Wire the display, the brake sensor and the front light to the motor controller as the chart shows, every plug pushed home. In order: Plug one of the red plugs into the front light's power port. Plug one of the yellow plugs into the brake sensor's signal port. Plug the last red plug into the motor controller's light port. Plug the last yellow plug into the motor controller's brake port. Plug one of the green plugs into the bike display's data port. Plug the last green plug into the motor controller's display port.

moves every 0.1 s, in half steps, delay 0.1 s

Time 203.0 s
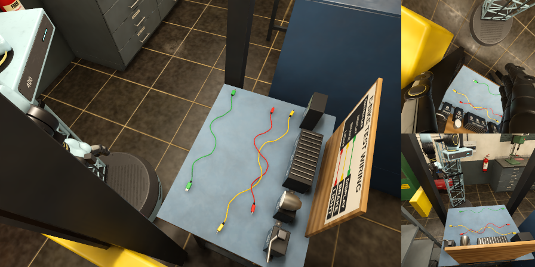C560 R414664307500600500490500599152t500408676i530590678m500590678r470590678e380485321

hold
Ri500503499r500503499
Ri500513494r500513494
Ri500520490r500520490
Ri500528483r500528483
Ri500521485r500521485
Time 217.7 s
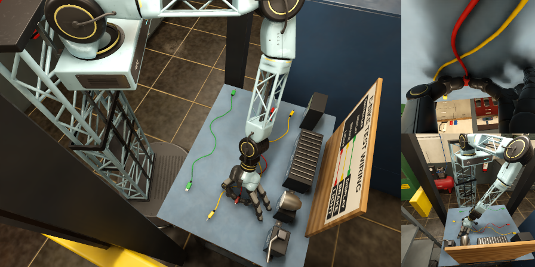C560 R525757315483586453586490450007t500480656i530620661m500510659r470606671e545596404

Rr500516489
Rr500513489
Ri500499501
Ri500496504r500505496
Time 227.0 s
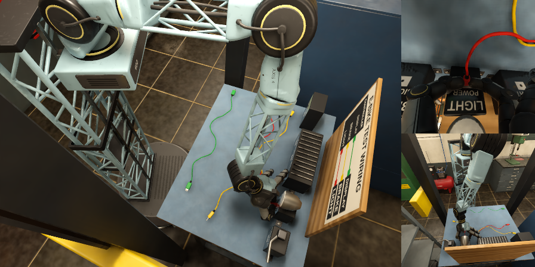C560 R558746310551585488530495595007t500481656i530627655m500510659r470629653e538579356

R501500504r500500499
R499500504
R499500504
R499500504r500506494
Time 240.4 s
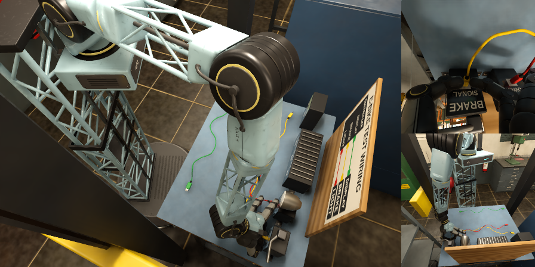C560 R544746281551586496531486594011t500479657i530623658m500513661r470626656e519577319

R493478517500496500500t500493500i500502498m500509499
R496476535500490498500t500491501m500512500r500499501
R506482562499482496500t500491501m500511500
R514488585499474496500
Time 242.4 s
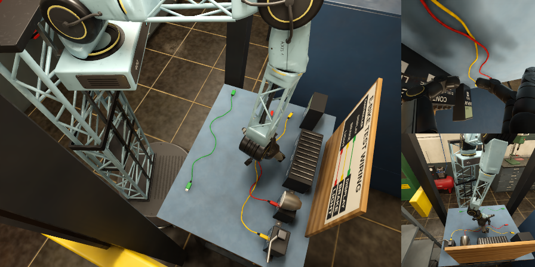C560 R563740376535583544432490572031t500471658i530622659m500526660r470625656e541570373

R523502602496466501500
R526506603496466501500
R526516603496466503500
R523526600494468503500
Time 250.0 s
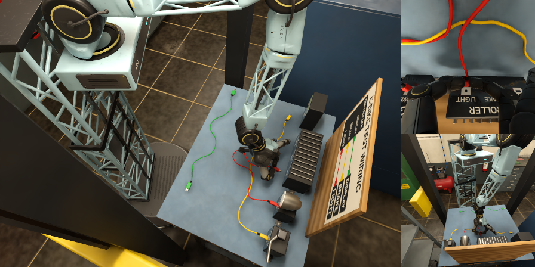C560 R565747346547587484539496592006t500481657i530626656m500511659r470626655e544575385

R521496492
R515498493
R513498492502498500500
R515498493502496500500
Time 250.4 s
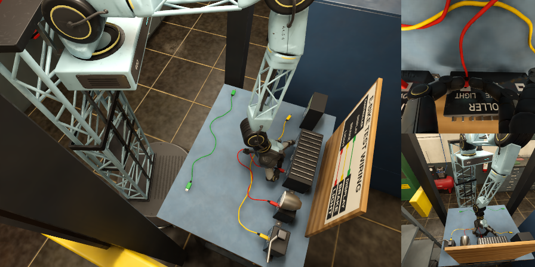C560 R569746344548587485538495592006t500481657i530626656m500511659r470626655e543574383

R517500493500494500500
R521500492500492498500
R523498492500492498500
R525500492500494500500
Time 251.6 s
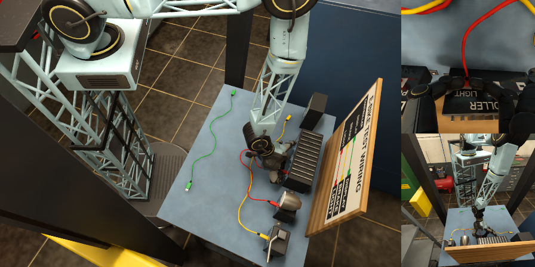C560 R571746343549587487533495594006t500481657i530626656m500511659r470626655e543574380

R499500504500498500500
R499500504
hold
Rt500513493m500480487r500500501
Rt500504498m500492497
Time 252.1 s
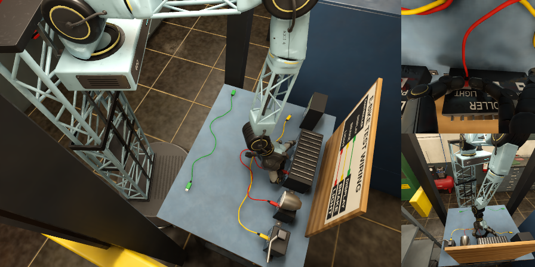C560 R571746343549587488532495594006t500481657i530626656m500511660r470626655e543574380

R501500504t500499500m500499500r500499500
Rm500501500
Rr500500499
R496490503t500499500m500501499
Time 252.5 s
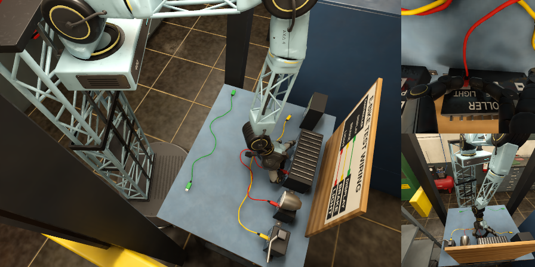C560 R571746344549587488532495595010t500479657i530626656m500512661r470624656e543574380

R493480507t500497500m500502499
R498474525500496500500t500493500m500508499r500501500
R505478544500492500500t500491500m500512500
R516484568502486500500t500489501m500513500r500499501
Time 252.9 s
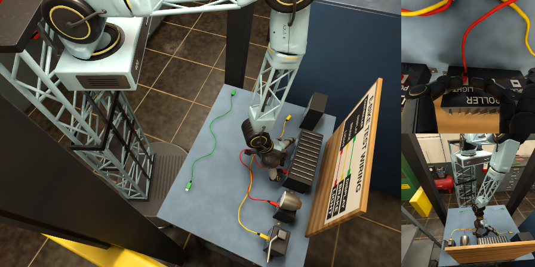C560 R571742347549586489530495595018t500475657i530626656m500517660r470626655e543569384

R525488589502482500500t500490501m500512501
R527492599502480500500t500494500i500499501m500508500r500499501
R523494602502480500500t500498500
R527496597502480500500m500502500
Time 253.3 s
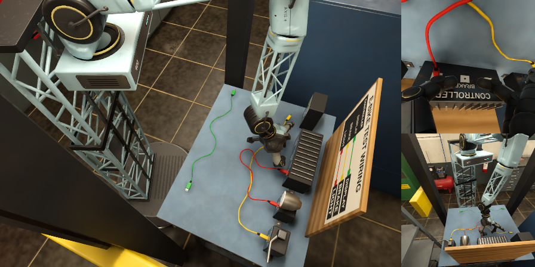C560 R576740367550586497517494598041t500466658i530625657m500530660r470625656e543567395

R530498594502480500500t500501500e498492547
R534500596502480500500e497494543
R536504595502480500500e497498543
R538508593502480500500e498506537
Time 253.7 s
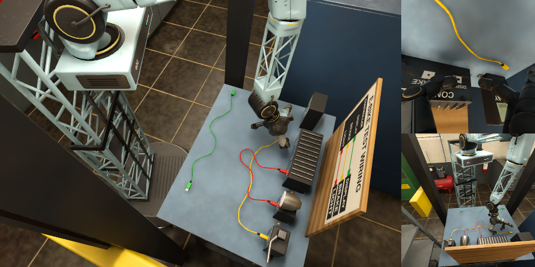C560 R584740390550586506501493600042t500466657i530625657m500531660r470625657e542566406

R542514590502482500500e499514533
R543526584502482500500e502526524
R544536578502482500500
R539542573502484500500
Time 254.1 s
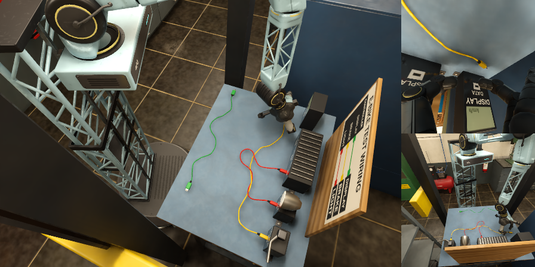C560 R593745409549586514487492599042t500466657i530625657m500531660r470625657e543572412

R531544562502486500500
R517542540500490500500
R507536517
R501526504502498500500
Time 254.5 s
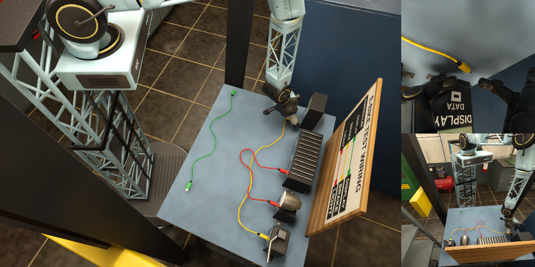C560 R597753418547586517480492598042t500466657i530625657m500531660r470625657e543581415

R496518501502494500500
R488508502500480500500
R479502506500466500500
R472500505500456500500
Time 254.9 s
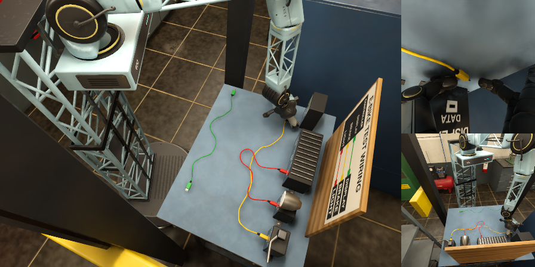C560 R596757419545586522470492595042t500466657i530625657m500531660r470625657e544583411

R472500505502450500500
R472500505502448500500
R472500505500450502500
R472500505500450502500
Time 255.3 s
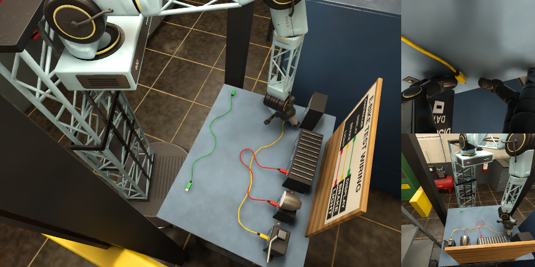C560 R590757421535586537438492578042t500466657i530625657m500531660r470625657e545583400

R474500504502450502500
R476500500502450502500
R480500499500454502500
R489500498500468500500
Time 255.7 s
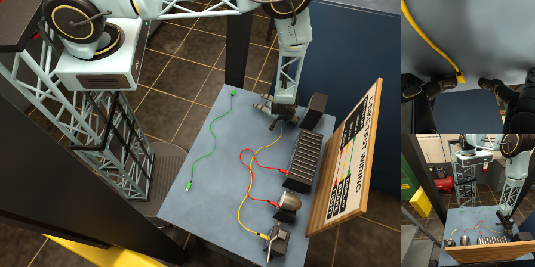C560 R584757421517586547412492547042t500466657i530625657m500531660r470625657e545584396

R500500498500482500500
R509500494500492502500
R511500494t500500501
R510500496
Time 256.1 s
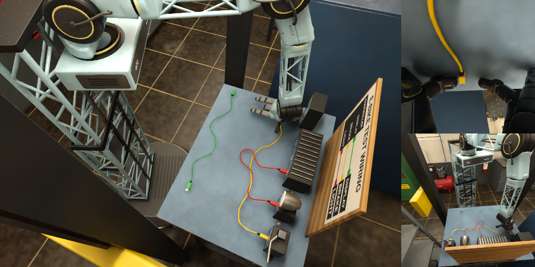C560 R584757421513586549409491539041t500467657i530625657m500531660r470625657e545586397

hold
R500500500t500499501
hold
hold
R500504490t500502500m500498500
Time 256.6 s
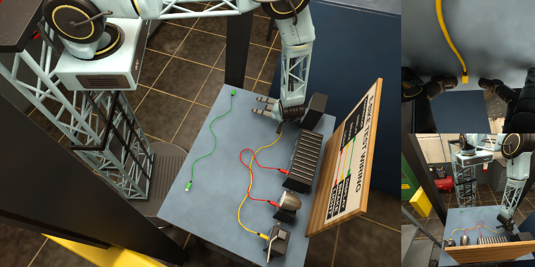C560 R585757421513586549409491540041t500467658i530625657m500531660r470625657e545586397

R499506480t500505500m500495500
R496506478t500505500
R498506486m500495500
R499506494t500502501m500495500
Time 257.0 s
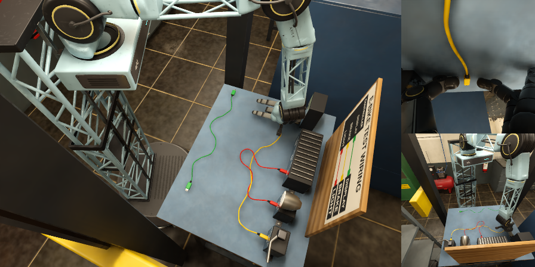C560 R585757417513586549408491539031t500472657i530625657m500526660r470625657e545586395

Rt500501501m500495500
Rt500502501m500495500
R496506499t500502501m500495500
Rt500503501m500495500
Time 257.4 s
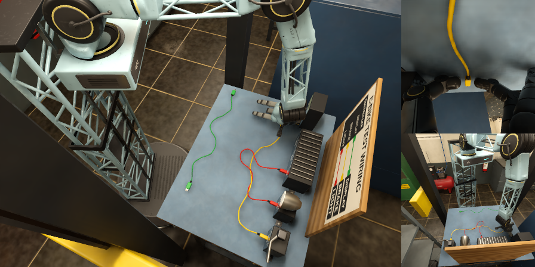C560 R585757417513586549408492539024t500474657i530625657m500521660r470625657e545586395

Rt500503501m500495500
Rt500504501m500495500
Rm500495500
Rt500504500m500495500
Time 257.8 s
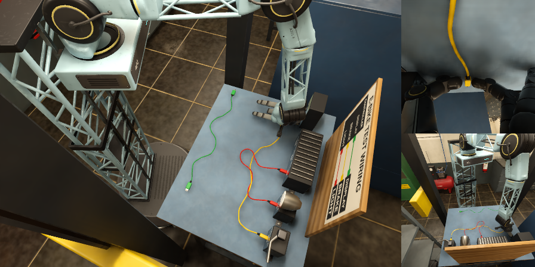C560 R585757417513587548408492539015t500477657i530625657m500515660r470625657e545586395

Rt500504500m500495500
Rt500504501m500498500
Rt500505498i500497502m500491495r500497503
Rt500511494i500494505m500481487r500493506
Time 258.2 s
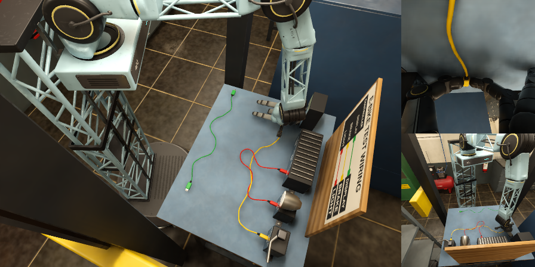C560 R585757417513587548409492540009t500480657i530624658m500512660r470624657e545586395

Rt500516490i500493506m500473480r500493506
Rt500515491i500492506m500475482r500492506
Rt500516491m500473482r500492506
Ri500492506r500492506
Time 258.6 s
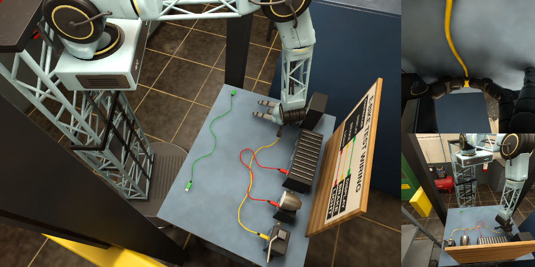C560 R585757417512587549409490540006t500481656i530620661m500511659r470615665e545587396

R500504502i500492506r500492505
Ri500507494r500509493
Ri500512489r500515489
Ri500512489r500515488
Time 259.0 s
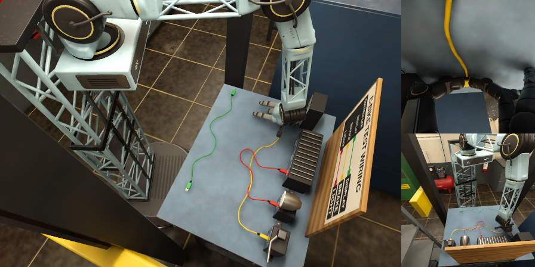C560 R585757417512587549409490540006t500481656i530625657m500511659r470619662e545587396

Rr500508493
Ri500499501
Ri500496504r500505496
Rr500503497
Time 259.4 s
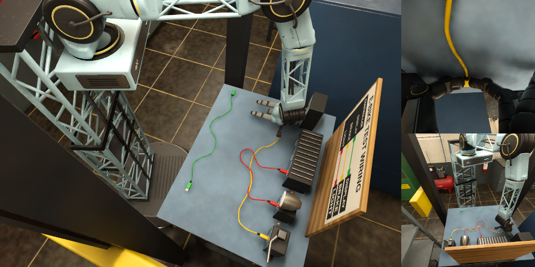C560 R585757417513587549409491540006t500481656i530629652m500511659r470625656e545586395

hold
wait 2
R500498502
R500488500
R497474496500504500500
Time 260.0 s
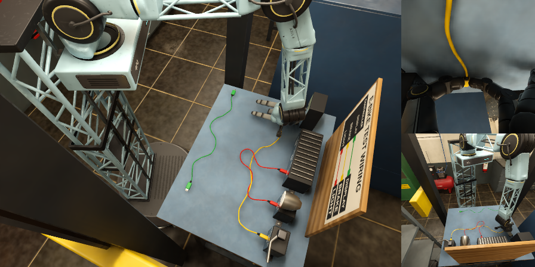C560 R585756417513586549409491540006t500481657i530628654m500511659r470627655e545585395

R494460491498510500500e498456486
R488450478494522503500
R480448463491534506500
R474454456489542506500
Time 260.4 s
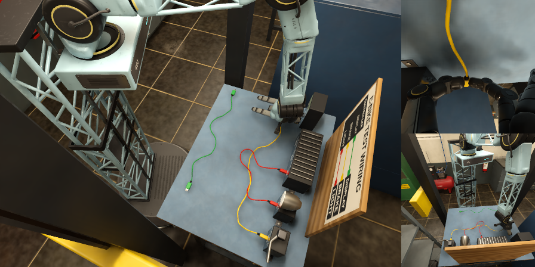C560 R582747412519589543416491554006t500481657i530628654m500510659r470627655e544573392

R474462452489546508500
R477474447491548508500
R482486444493550505500
R488494441495548505500
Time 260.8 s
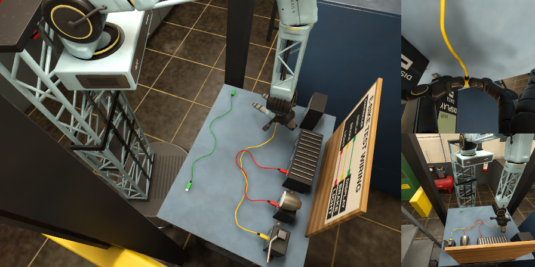C560 R577740399528592527445492583006t500481657i530628654m500510659r470627655e542563392

R492498441494548503500
R490498441496550501500
R487500445498550498500
R484500444497550496500
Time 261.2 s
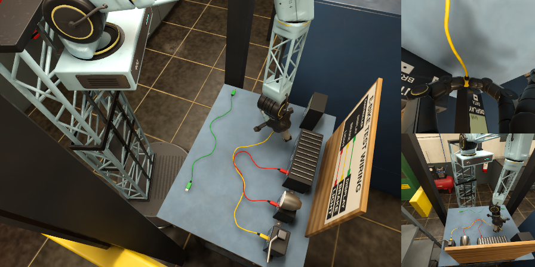C560 R575740387534593515475493597006t500481657i530628654m500510659r470627655e542562395

R484502444497548494500
R483508446497550492500
R480516444496550490500
R481524446496548487500
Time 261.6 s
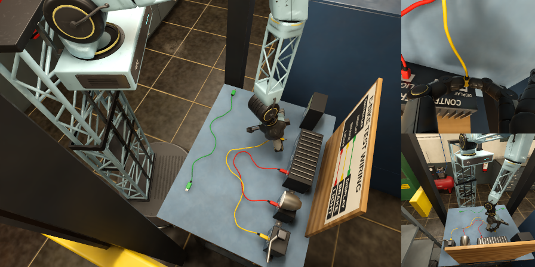C560 R572742375541591500512495599006t500481657i530628654m500510659r470627655e543566401

R485528448494546487500
R491528459494538489500
R499522470495528493500
R503514481497514496500
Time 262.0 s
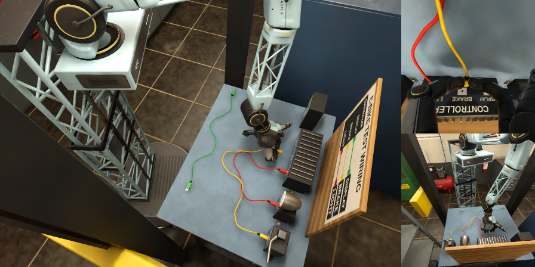C560 R570747364546587483541496591006t500481657i530628654m500510659r470627655e544575406

R505506493498504498500
hold
hold
R500500500
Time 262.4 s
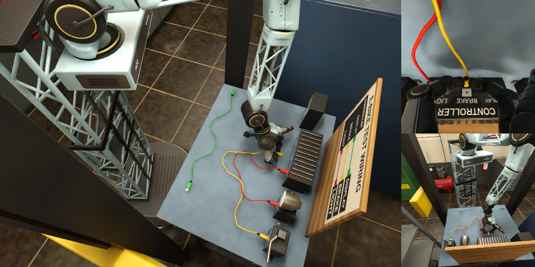C560 R570748364546587482541496591006t500481657i530628654m500510659r470627655e544576408

hold
hold
hold
R510496496500498498500
R519494493502496498500
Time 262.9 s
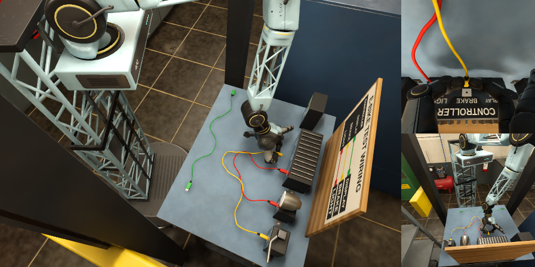C560 R571748364546587482541497591006t500481657i530628654m500510659r470627655e544576407

R521492490502496498500
R521494490
R519496495500498498500
R517498495
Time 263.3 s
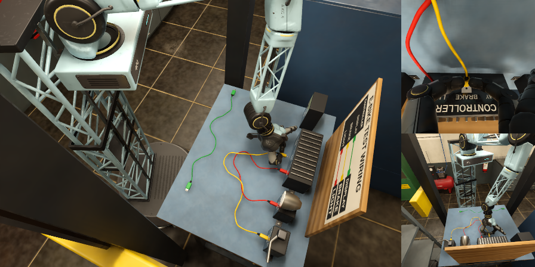C560 R576746362548586484539495592006t500481657i530628654m500510659r470627655e544575405

R515500493500498500500
R515500491500496500500
R517500491500494500500
R519500491502494500500
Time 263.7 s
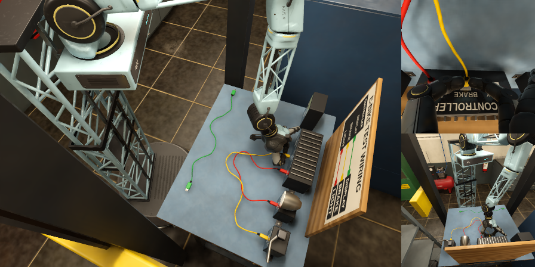C560 R578746361548586485536496593006t500481657i530628654m500511659r470627655e544575402

R525500490502494500500
R527500489500494498500
R523500492
hold
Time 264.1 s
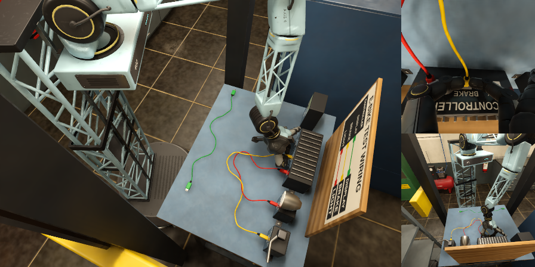C560 R580746360549586487533495594007t500481656i530628654m500511659r470627655e544575400

R523500492
hold
hold
R513500496
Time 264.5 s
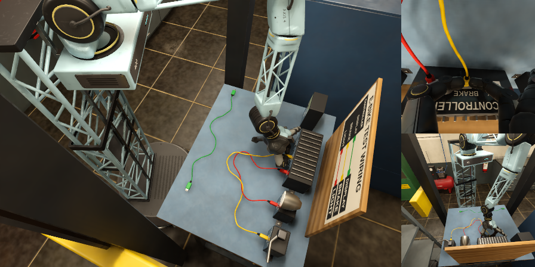C560 R580746360549586487533495594007t500481656i530628654m500511659r470627655e544576400

R506500499
R500500502
R497500505
hold
